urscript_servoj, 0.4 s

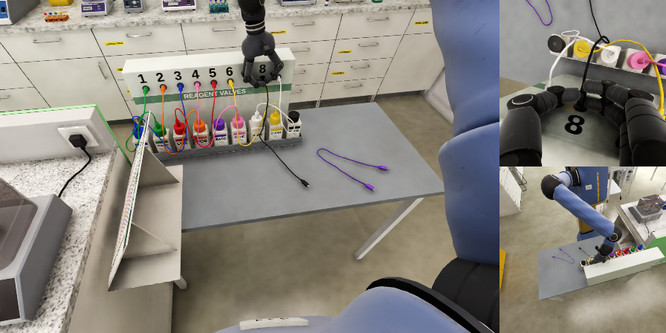R joints 118 21 -134 79 -74 29 47, 885 -274 1031, -9 -17 -98, -4 99 -16, 4, tips 0 -15 158, 15 10 160, -15 13 162. Torso joints 695. Base. Camera 130 -24 1506, 62 -16 -77, -25 -97 0
servoj([2.0553, 0.3733, -2.3420, 1.3820, -1.2986, 0.5140, 0.8244])
rq_move(248)
set_thumb([0.000, -0.015, 0.158])
set_index([0.015, 0.010, 0.160])
set_middle([-0.015, 0.013, 0.162])
set_torso([0.695])
set_base([0.000, 0.000, 0.0000])

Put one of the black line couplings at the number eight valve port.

servoj([2.0461, 0.3543, -2.3544, 1.3370, -1.2979, 0.5299, 0.7641])
rq_move(255)
set_thumb([0.000, -0.004, 0.152])
set_index([0.015, 0.001, 0.155])
set_middle([-0.015, 0.000, 0.155])
set_base([0.000, 0.000, 0.0005])
